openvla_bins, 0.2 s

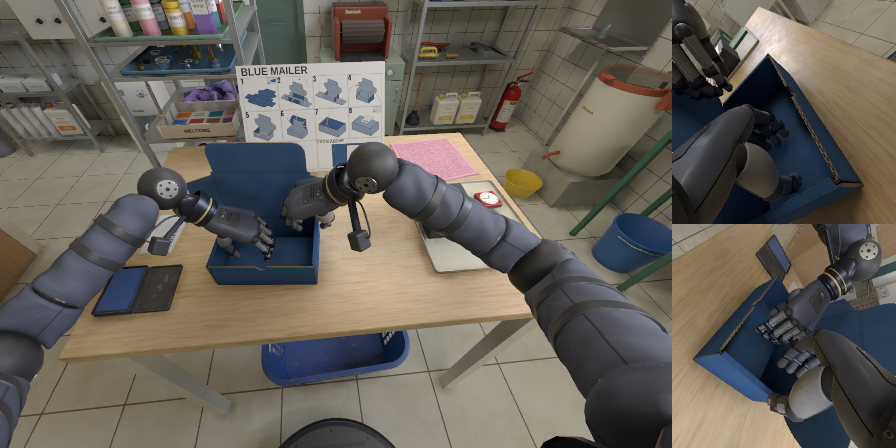R -52 2 569, 0 35 94, -100 0 0, 36, tips 15 21 124, 21 72 126, 4 73 126, -13 73 121, -28 75 109. L -193 69 618, 0 60 80, -100 -1 1, 49, tips 14 -16 124, 22 -84 126, 4 -77 125, -13 -78 122, -28 -80 109. Base. Camera 534, 0 -67 -74

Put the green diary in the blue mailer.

128 128 128 128 128 128 96 128 128 128 128 128 128 128 128 128 128 128 128 128 128 128 128 120 118 128 128 128 125 129 128 129 127 133 128 128 128 128 128 128 128 128 128 128 128 128 128
